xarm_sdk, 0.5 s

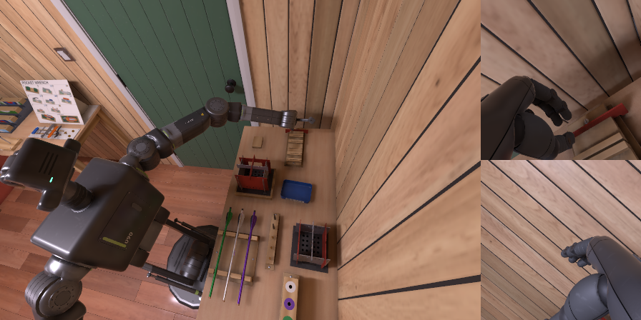R 409 -193 452, 17 98 11, 96 -19 19, 96, tips 15 -12 123, 21 106 124, 4 106 125, -13 107 122, -28 104 102. L 431 733 60, -2 10 -99, 14 -99 -10, 15, tips 15 -32 125, 24 -62 125, 7 -62 125, -10 -40 66, -21 -39 60. Base. Camera 590 -54 981, -32 47 -82, 93 33 -17
right.set_servo_cartesian([409.5, -193.2, 451.9, 60.7, -77.2, -161.0])
right.set_gripper_position(850)
right.move_thumb(14.9, -12.0, 123.1)
right.move_index(21.1, 105.6, 124.2)
right.move_middle(3.9, 106.3, 125.3)
right.move_ring(-12.5, 106.7, 121.6)
right.move_little(-28.1, 104.4, 102.2)
left.set_servo_cartesian([430.9, 733.1, 59.7, -174.0, 0.3, 8.0])
left.set_gripper_position(129)
left.move_thumb(15.4, -32.1, 124.8)
left.move_index(24.2, -61.6, 125.5)
left.move_middle(6.6, -61.8, 125.5)
left.move_ring(-9.7, -40.1, 66.1)
left.move_little(-21.1, -38.8, 59.8)
base.move(0.0, 0.0, 0.0)

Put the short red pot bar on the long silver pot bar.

right.set_servo_cartesian([409.4, -194.2, 451.7, 60.3, -77.1, -160.6])
left.set_servo_cartesian([431.5, 731.9, 35.4, -174.0, 0.2, 8.0])
left.set_gripper_position(0)
left.move_thumb(15.4, -42.9, 124.8)
left.move_index(23.2, -51.3, 125.6)
left.move_middle(6.6, -51.4, 125.6)
left.move_ring(-9.8, -40.1, 66.1)
left.move_little(-20.8, -38.7, 59.9)
base.move(0.0, -0.1, 0.0)
